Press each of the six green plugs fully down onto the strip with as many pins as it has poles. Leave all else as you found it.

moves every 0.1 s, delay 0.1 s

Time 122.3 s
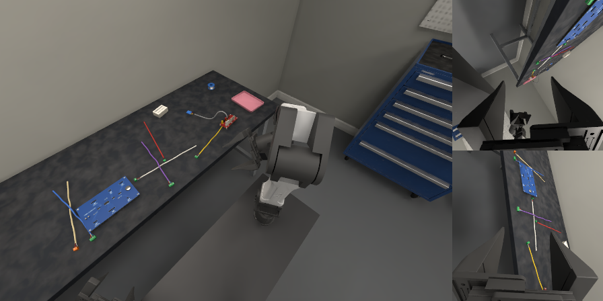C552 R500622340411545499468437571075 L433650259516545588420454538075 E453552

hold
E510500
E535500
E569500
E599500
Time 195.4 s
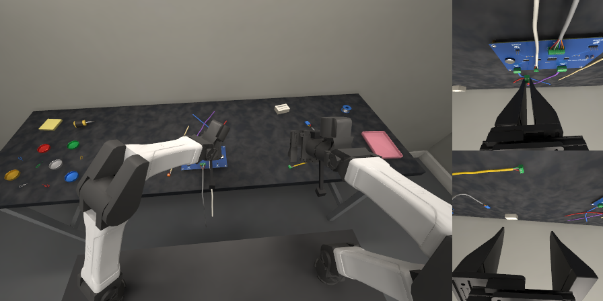C552 R564636351492566575400496493075 L489656366502568573401510494007 E495552

L514514505
L509508504502500501500
hold
hold
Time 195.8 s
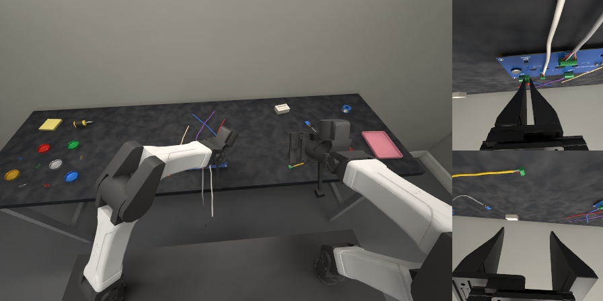C552 R564637352492565575400496493075 L493661367499567574400506493007 E495552

hold
L505505501499501501500
L505507499497502502500
L504507499497502502500
L504506499
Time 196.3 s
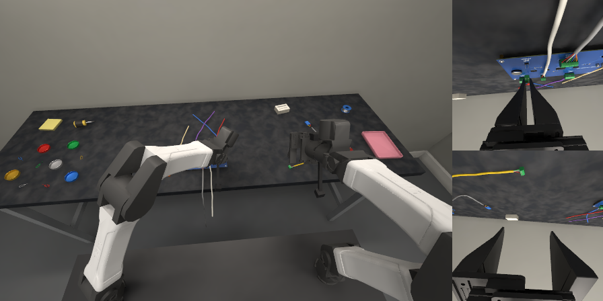C552 R564637352492565575400496493075 L493662367499568573400506493007 E495552

L504505499498502501500
hold
L504504499
hold
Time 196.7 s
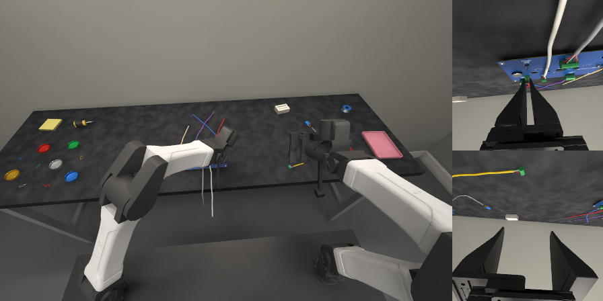C552 R564637352492565575400496493075 L493662367499569572400505494007 E495552

L503505499
L502508499
L500510499498500501500
L501512498498501502500
L502512497498501502500
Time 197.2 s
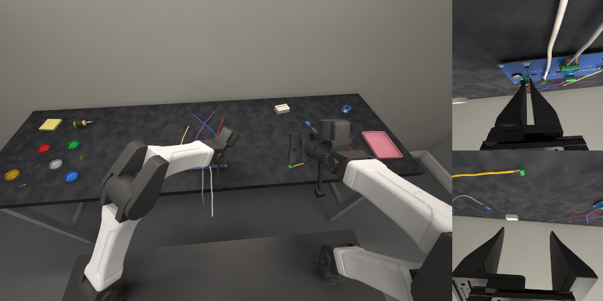C552 R564637352492565575400496493075 L493664367498570572400504493007 E495552

L500512497
L499513496497500502500
L497516495
L496519495496500503500
L497519494
L498519493
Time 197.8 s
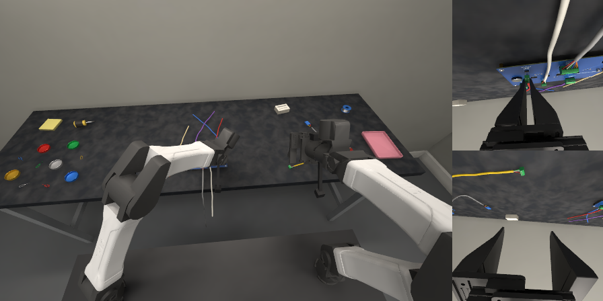C552 R564637352492565575400496493075 L493665367498570571400503494007 E495552

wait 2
L490535481490501505500
L484551467483502507500
L479566455477503508500
L474579445472503510500
L473580443471503512500
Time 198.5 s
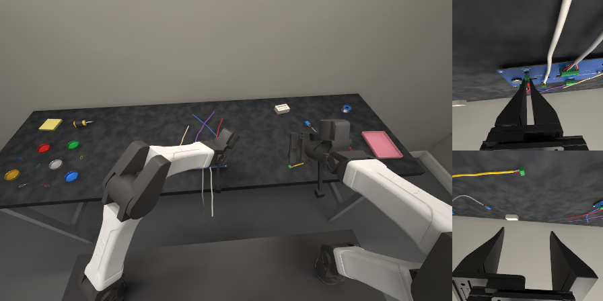C552 R564637352492565575400496493075 L493667366499571570400505494007 E495552

L473573445473503512500
L475562454477503510500
L480549462482503509500
L485537471486502507500
L488525481491501504500
L493512490496501502500
L499502497499501500500
L500500498500501500500
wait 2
R500502501498502500460 L499499500500501500515
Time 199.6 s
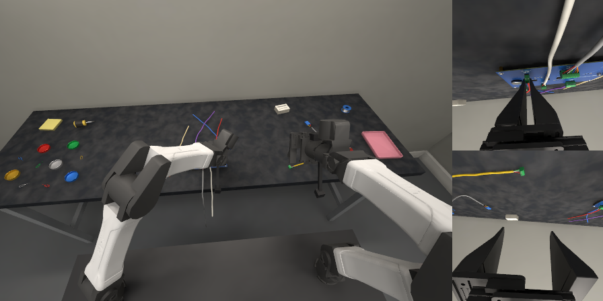C552 R564637352492565575400496493075 L492666367499570572400505493007 E495552

R500500502496506502460 L500498500501500500500
R500499502494511504461 L501498499
R500497503494514504500 L499496501501500499500
R501497504493516504500 L501484501501500498500
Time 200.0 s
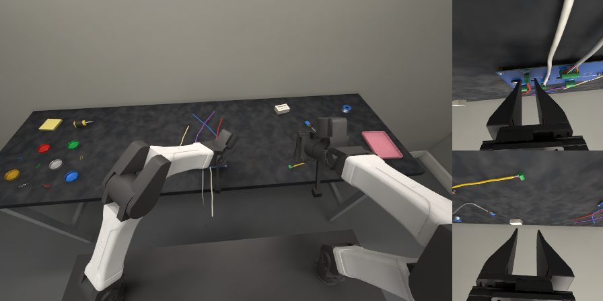C552 R564638352498570571401491506031 L492666367498570572400505493022 E495552

R502498505492518504500 L505469501502501497500
R503499505492519504500 L501452502
R502499505493519504500 L499440503
R502500506493519503500 L489437498
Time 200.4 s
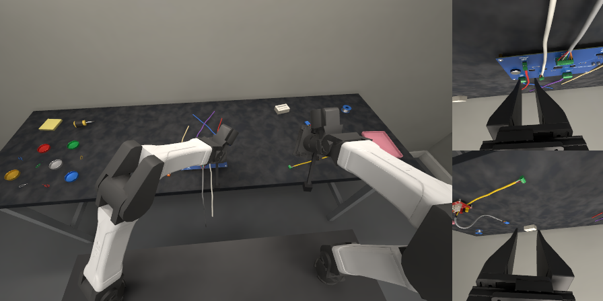C552 R565637353510577563406487531031 L491655366499570571400505493022 E495552

R503500507493519502500 L475441493502500497540
R503500507494520500500 L460451488503500497540
R503500507495520500500 L449465482503500498538
R503502507495520499500 L443481478502501499500
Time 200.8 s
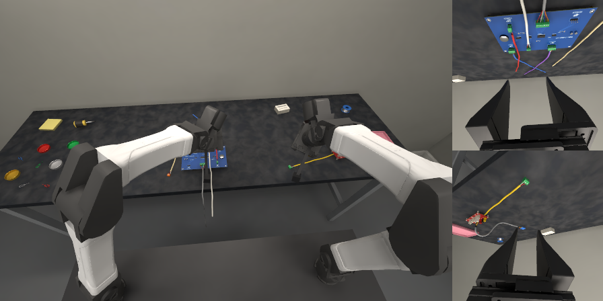C552 R567637356524582553417489555031 L478636363501567574401509493075 E495552

R504503507496520498500 L444489479502501500500
R503504507496520497500 L443491478503501500500
R503505507497520496500 L443490479504501500500
R503508507498519495500 L443490479504501500500
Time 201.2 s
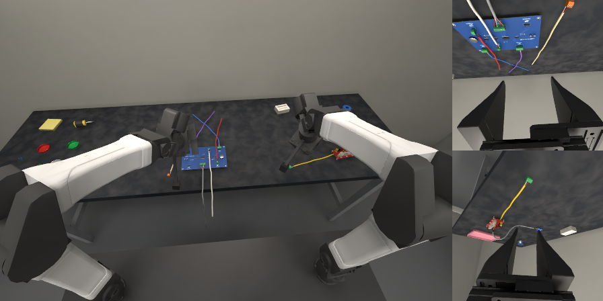C552 R568638358537583542432493573031 L458633356500565576401508493075 E495552

R503512506499519494500 L443493478504501500500
R503519506499519493500 L443497478503501501500
R502527507500519492500 L442499479503501502500
R502542504501517491500 L444499481503501502500
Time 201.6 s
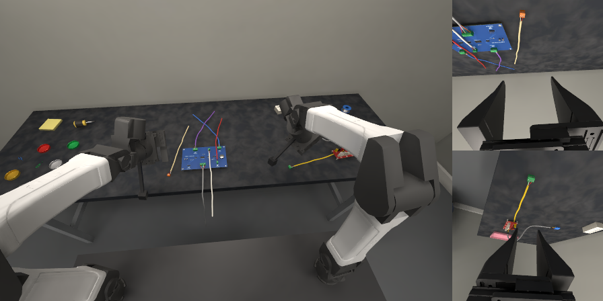C552 R569644361553580529453499588031 L435631348499563578400507494075 E495552

R502554500501514491500 L444499480503501502500
R502554498501510493500 L450499482503501503500
R503549497501507495500 L456499485504501503500
R503536497 L470499490504501503500
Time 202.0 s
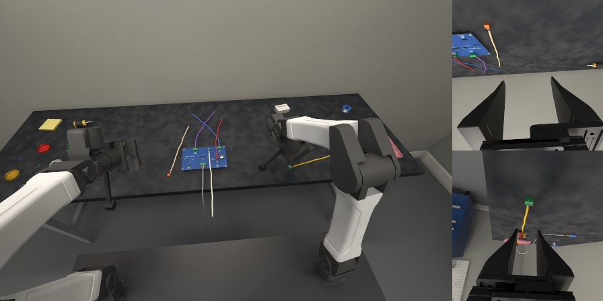C552 R570664361565573520470500595031 L411631340498561579400503495075 E495552

R502525497500502498500 L481500493503500503500
R500515498 L491500497503500502500
hold
hold
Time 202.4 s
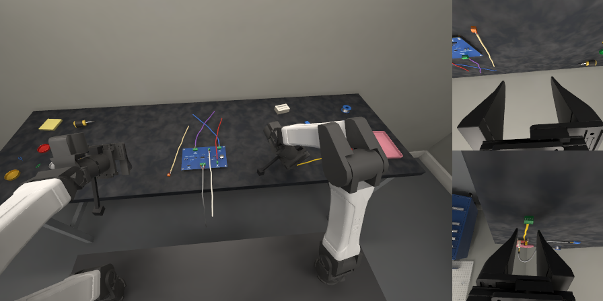C552 R570669361566573519472500596031 L407632339496559581400501495075 E495552

L499498499
R501506498
R500509498499499499500
R500512499498498499500
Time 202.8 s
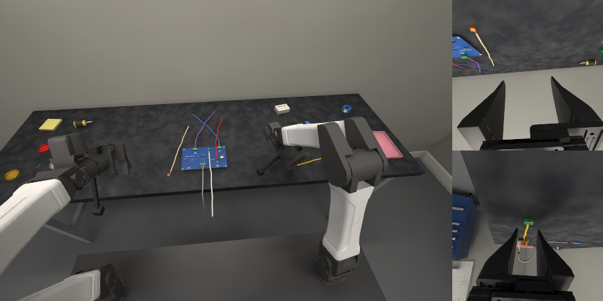C552 R570670361566573519471500596031 L406632339496559581400500495075 E495552

R500514499
R499513499498499499500
R500511498
R500509499498499499500
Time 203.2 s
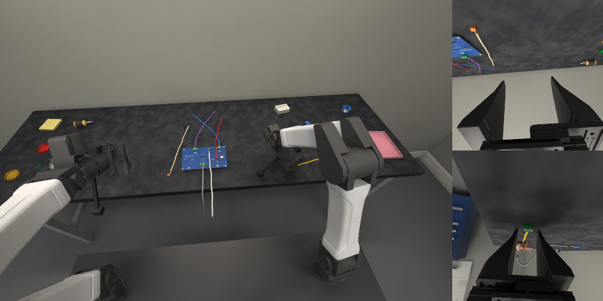C552 R570673361566573519471502596031 L406632339496559581400500495075 E495552

hold
R499505500
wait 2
R499504501500499500468
hold
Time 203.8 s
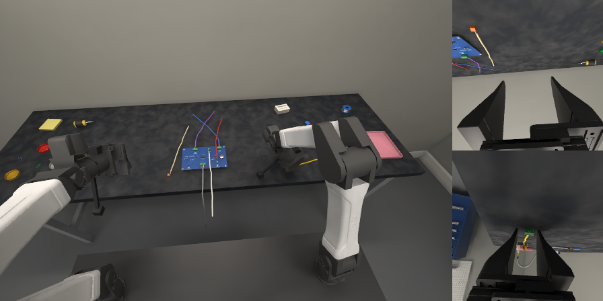C552 R571674360566573518471503596031 L406632339496559581400500495075 E495552

hold
hold
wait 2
R493497497502499500500
R484490495505499500500
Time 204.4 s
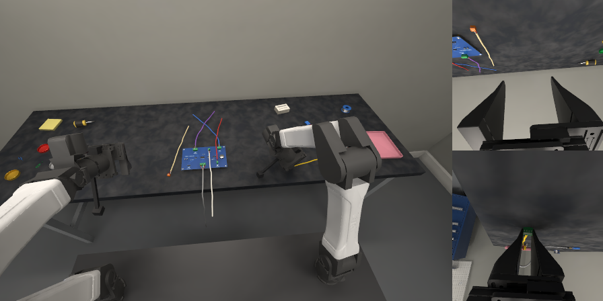C552 R570674361566573519470502595014 L406632339496559581400500495075 E495552

R472483493509497501500
R463475493513496503500
R459469493516495504500
R459465494518494505500
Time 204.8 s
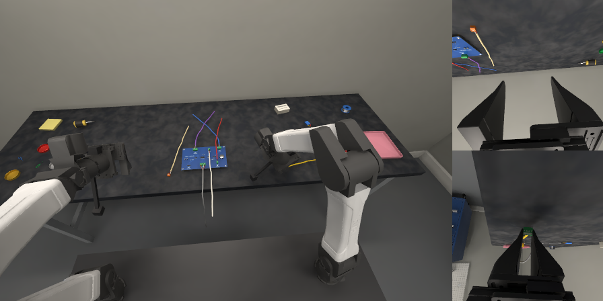C552 R561670358564572527467494594014 L406632339496559581400500495075 E495552

R463463497518493505500
R466461499517492506500
R469458501517491506500
R472457503516491505500
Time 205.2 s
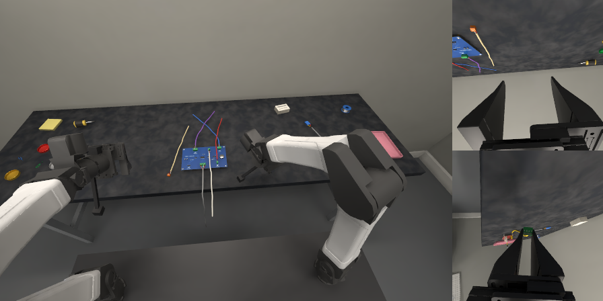C552 R543655357553568551458468585014 L406632339496559581400501495075 E495552

R472454505516490504500
R472451507516490504500
R471446509517489505500
R469443510517488505500
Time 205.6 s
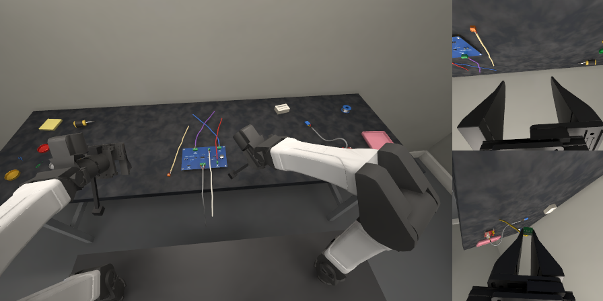C552 R534640359542560568451452573014 L406632339496559581400500495075 E495552

R466441510516488504500
R463444509515488503500
R457454508512487503500
R451464507509486502500
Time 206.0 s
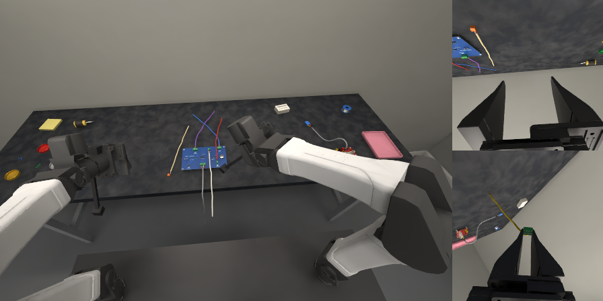C552 R519621362526547584442438552014 L406632339496559581400500495075 E495552

R446471508507486501500
R442479508506486500500
R439488507503486498500
R438494505502486497500
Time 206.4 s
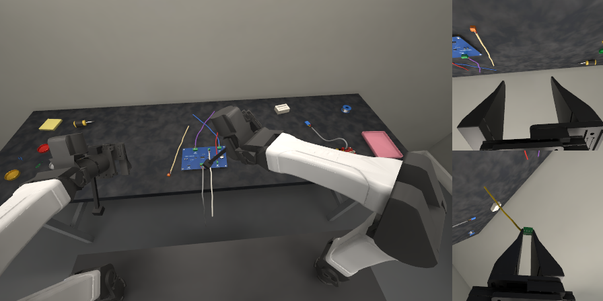C552 R500612364510540591434434536014 L406632339496559581400500495075 E495552

R441497504500486495500
R442499503499486493500
R442500503497486491500
R442505503496486489500
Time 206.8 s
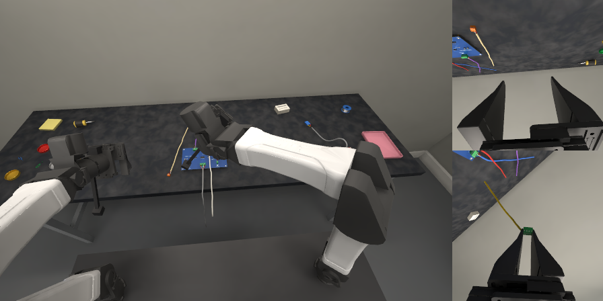C552 R481610366498540592425439525014 L406632339496559581400501495075 E495552

R445514502495487488500
R450526501493488486500
R462539499493488484500
R473549498492489484500
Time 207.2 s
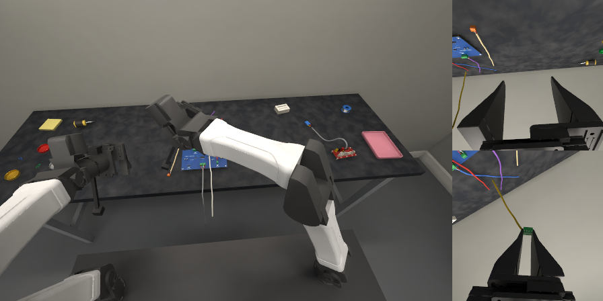C552 R458615368489547588413453514014 L406632339496559581400501495075 E495552

R489558496492490483500
R499561495492490483500
R503563491491490483500
R504563492490491484500
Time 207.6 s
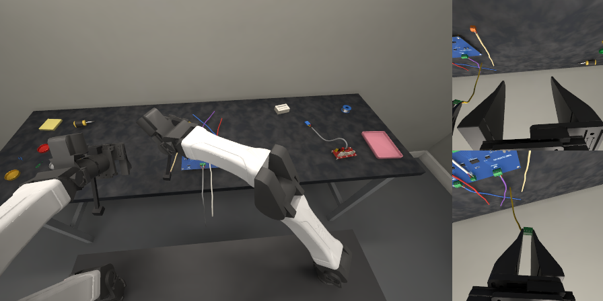C552 R454634367489558581404474506014 L406632339496559581400501495075 E495552

R506564495490491484500
R508561498490492485500
R508555502492494488500
R507547505493495491500
